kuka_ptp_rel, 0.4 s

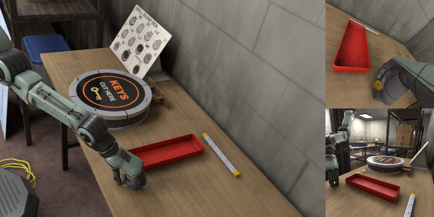R joints 67 38 44 16 -49 -28, 421 -640 19, -1 0 -100, 70 -71 -1, 35, tips 20 30 149, 30 86 150, 8 82 150, -13 49 77. Torso joints 708. Base. Camera -54 -1223 908, 57 57 -59, 78 -61 16

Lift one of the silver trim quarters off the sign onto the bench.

PTP_REL {A1 0.02, A2 -1.43, A3 8.35, A4 -1.40, A5 -6.65, A6 2.30}
GRIP(34.2)
SET_index({index_x 0.1, index_y -3.1, index_z -0.1})
SET_ring({ring_x 0.0, ring_y -0.9, ring_z 0.5})
